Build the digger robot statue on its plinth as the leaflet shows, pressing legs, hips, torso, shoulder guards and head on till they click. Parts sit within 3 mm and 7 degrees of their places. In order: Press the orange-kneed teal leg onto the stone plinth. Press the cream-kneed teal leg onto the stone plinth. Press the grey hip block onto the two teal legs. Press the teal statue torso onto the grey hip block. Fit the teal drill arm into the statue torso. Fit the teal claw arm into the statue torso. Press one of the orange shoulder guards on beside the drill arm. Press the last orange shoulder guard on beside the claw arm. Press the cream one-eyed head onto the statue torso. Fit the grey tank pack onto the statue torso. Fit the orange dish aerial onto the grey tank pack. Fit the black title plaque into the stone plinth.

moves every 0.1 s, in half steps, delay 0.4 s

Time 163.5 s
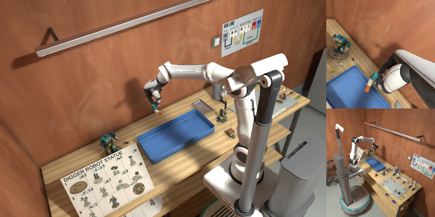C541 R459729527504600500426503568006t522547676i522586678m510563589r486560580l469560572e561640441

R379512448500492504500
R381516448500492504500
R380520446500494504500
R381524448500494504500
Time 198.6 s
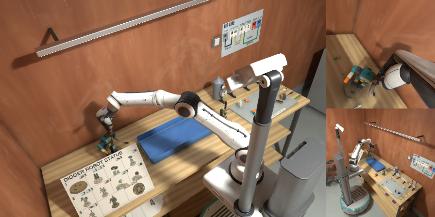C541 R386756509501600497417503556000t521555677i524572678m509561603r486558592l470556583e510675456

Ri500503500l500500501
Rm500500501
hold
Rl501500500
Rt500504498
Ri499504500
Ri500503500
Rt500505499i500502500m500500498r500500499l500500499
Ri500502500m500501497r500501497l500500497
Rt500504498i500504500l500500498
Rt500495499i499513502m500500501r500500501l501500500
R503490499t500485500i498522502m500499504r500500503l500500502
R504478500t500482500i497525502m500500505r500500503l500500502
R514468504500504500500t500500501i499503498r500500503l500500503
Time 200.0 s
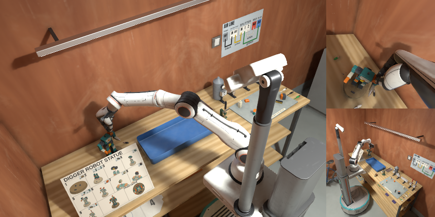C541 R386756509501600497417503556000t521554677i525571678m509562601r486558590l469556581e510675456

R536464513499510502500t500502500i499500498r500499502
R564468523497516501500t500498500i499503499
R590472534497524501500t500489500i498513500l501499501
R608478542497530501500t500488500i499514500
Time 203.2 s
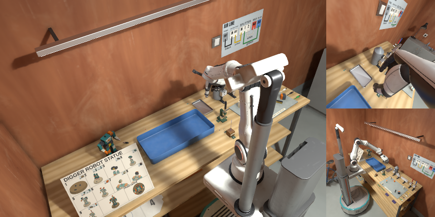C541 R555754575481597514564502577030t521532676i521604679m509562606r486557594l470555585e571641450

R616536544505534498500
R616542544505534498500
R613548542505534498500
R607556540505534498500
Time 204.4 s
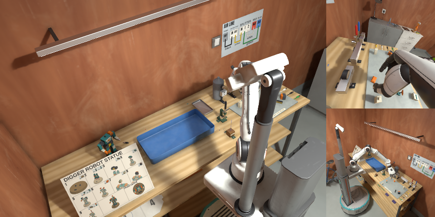C541 R625785602493595529599502517030t521532676i521604679m509562606r486557594l470555585e585664490

R499506497
hold
hold
hold
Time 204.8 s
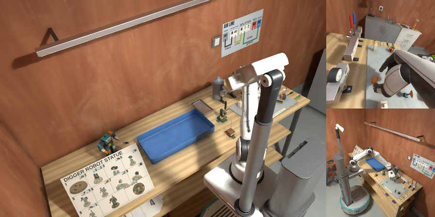C541 R629797604496595530599500513030t521532676i521604679m509562606r486557594l470555585e587672496

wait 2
R496498498
hold
R497498497
hold
R499496497
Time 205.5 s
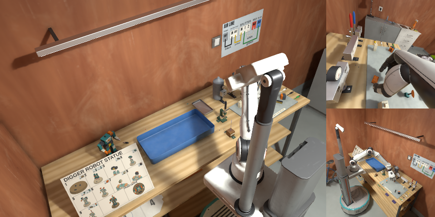C541 R629798604496595530599500513030t521532676i521604679m509562606r486557594l470555585e587673497

hold
hold
hold
hold
R501506503
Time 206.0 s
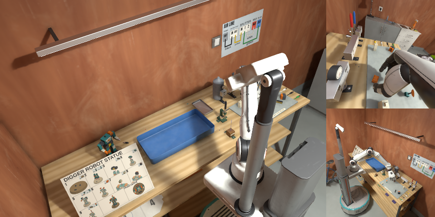C541 R628798604496595530599500513030t521532676i521604679m509562606r486557594l470555585e587672497

R501514507
R502518505
R501518503502500501500
R500516500
R498514499t500501500i500499500
R499510497t500504500i500497500
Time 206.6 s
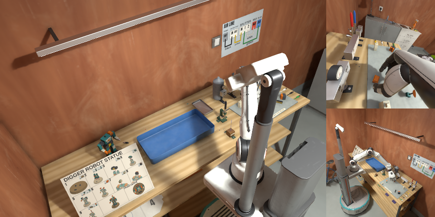C541 R628800605496595530599500513030t521532676i521604679m509562606r486557594l470555585e587674498

R499506497
Rt500503500i500497500
Rt500503500i500496500
Ri500495500
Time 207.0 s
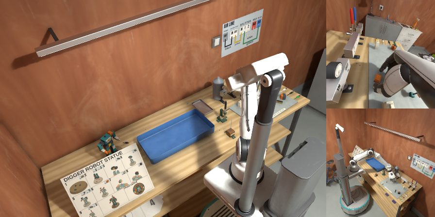C541 R628804606496595531599500513030t521532676i521604679m509562606r486557594l470555585e587677499

Rt500503500i500494499
Rt500503500i500493499
R497502497
Rt499502500i499496500
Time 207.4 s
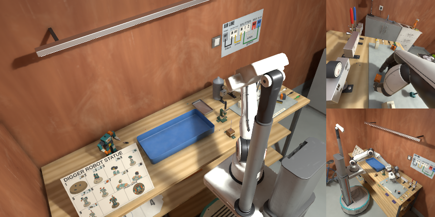C541 R629805606496595531599499513025t522536676i522603679m509562605r486557594l470555585e587677500

Rt499502500i499496500
Rt500503500i500496500
R500502496t500504500i500494500
Rt500504500i501494500
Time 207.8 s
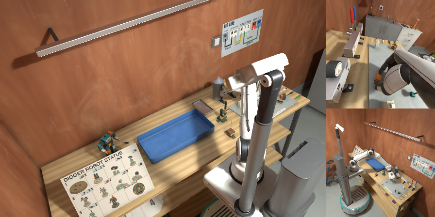C541 R628805606496595531599500513018t522540676i522596678m509562605r486557594l470555585e587677500

Rt500499500i500497499
Rt500502499i500495498m500500499r500500499l500500499
Rt500506498i501492498m500500495r500500496l501500496
Rt500508498i501492498
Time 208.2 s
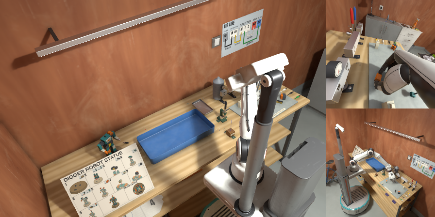C541 R628805606496595531599500513015t522542677i521594679m509562605r486557594l470555585e587677500

Rm500500495r500500496l501501496
Rm500500496r500500496l501501496
Rm500500496r500500496
Rm500500496r500501496l500501497
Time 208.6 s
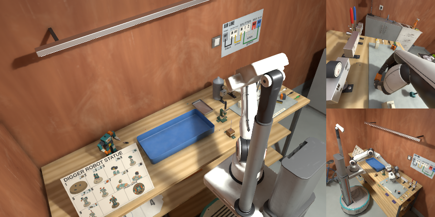C541 R628805606496595531599500513013t522542676i522591678m509562604r486557592l470555583e587677500

Rm500500496r500501496l500501497
Rm500500496r500501496l500501497
R499498497m500500496r499501497l500501497
R499488497m500501496r499501497
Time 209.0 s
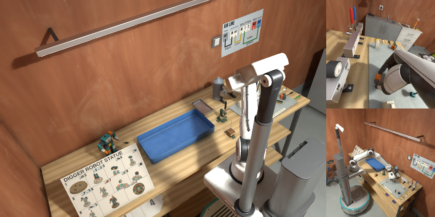C541 R628805606496595531599500513013t522543676i522591678m509563598r486556587l470556578e587677500

R499470497t500506499i501494499r499502498l500501498
R497446497500498500500t500503499i500497499m500501500r500503500l500501500
R491428492m500499503r500501502l501500502
R473412486500492500500m500499504r500500503l501499503
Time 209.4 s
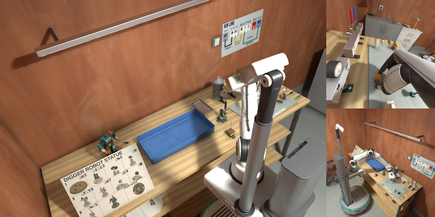C541 R628805606496595531599500513013t522543676i522591678m509563592r486558582l470558574e587677500

R453402478500486500500m500499504r500499503l501499503
R432404466499480502500t500504499i500495499
R413412458497476501500t501505499m499500501
R401426453497474501500t501506499i501494499m499501499r500501498l500500499
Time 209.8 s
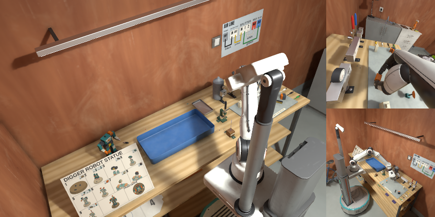C541 R628795605496595531599500514014t521542676i522592678m510563591r486560581l469559574e586671495

R393436451499470502500t501507499i501493499m500501497r500501497l500501498
R391446449499468502500i501492499m500501497r499501497l500501497
R388450447499468502500i501492498m500501497r499501497
R386456446497468501500t501508498l500501498
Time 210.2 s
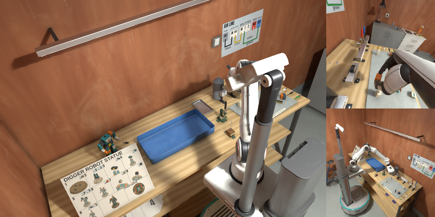C541 R614775599492595530596500527013t522542676i521592678m509562594r486559585l470558577e581656481

R384462446497466503500r500501498
R381466447498466504500
R381468447498466504500
R381472447497466503500
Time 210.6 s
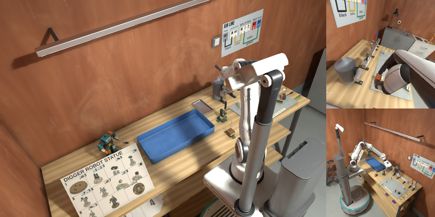C541 R590762588486595528588499548013t522542676i522591678m509564591r485560581l469559574e575646464

R381476447497466501500
R380478444499466502500
R379478443498464504500
R381482447497464503500
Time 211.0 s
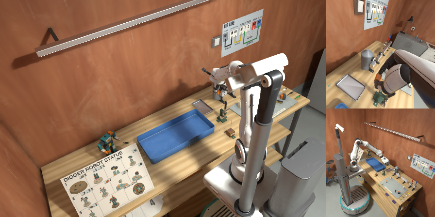C541 R564755577480595524574499567013t522543676i522591678m509564590r486561579l468560572e572640450

R381484447497466503500
R380486446497466503500
R378486445498464504500
R377488447498464504500
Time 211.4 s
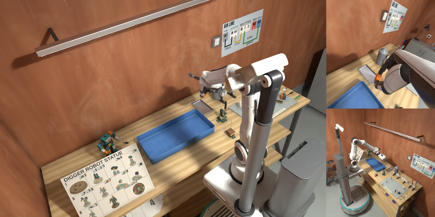C541 R538749565475595518555499583013t522543676i522590678m509564590r486561579l468560572e571638439

R380488446497466503500
R378490445497466503500
R377492447498464504500
R380494446498464504500m500500499
